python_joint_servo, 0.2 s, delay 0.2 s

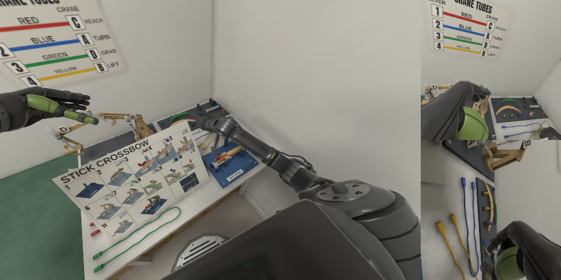R joints 28 35 -32 102 15 -61 -17, 580 -258 98, 44 -47 -77, 75 66 2, 10, tips 15 29 124, 16 65 126, 7 44 75, -10 40 66, -21 39 60. L joints 55 41 -20 124 60 -87 86, 488 131 408, 19 -76 -62, -97 -25 1, 96, tips 15 12 123, 21 -106 124, 4 -106 125, -13 -107 122, -28 -104 102. Torso joints 458. Base. Head -24 49. Camera 94 -32 624, 60 -27 -75, -41 -91 0
right.servo_j([0.482, 0.615, -0.555, 1.785, 0.263, -1.065, -0.289])
right.gripper.move(0.010)
right.move_thumb(0.015, 0.029, 0.124)
right.move_index(0.016, 0.065, 0.126)
right.move_middle(0.007, 0.044, 0.075)
right.move_ring(-0.010, 0.040, 0.066)
right.move_little(-0.021, 0.039, 0.060)
left.servo_j([0.962, 0.710, -0.341, 2.158, 1.053, -1.515, 1.496])
left.gripper.move(0.096)
left.move_thumb(0.015, 0.012, 0.123)
left.move_index(0.021, -0.106, 0.124)
left.move_middle(0.004, -0.106, 0.125)
left.move_ring(-0.013, -0.107, 0.122)
left.move_little(-0.028, -0.104, 0.102)
torso.move(0.458)
base.move(0.000, 0.000, 0.000)
head.move(-0.421, 0.850)

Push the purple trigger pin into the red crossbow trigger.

right.servo_j([0.727, 0.516, -0.707, 1.359, 0.526, -0.755, -0.656])
right.gripper.move(0.009)
right.move_index(0.016, 0.065, 0.125)
right.move_middle(0.007, 0.043, 0.074)
right.move_little(-0.021, 0.039, 0.059)
left.servo_j([0.962, 0.711, -0.340, 2.159, 1.054, -1.515, 1.497])
